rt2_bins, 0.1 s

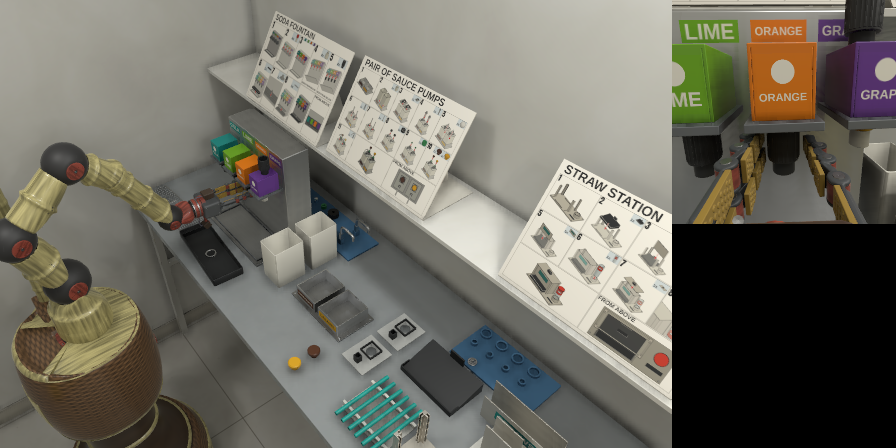R 658 45 229, 100 -8 -3, -8 -100 2, 44. Base. Camera -65 -1351 1398, 47 60 -65, 78 -63 -2

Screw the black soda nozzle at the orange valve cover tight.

0 128 129 128 128 128 106 171 128 128 128
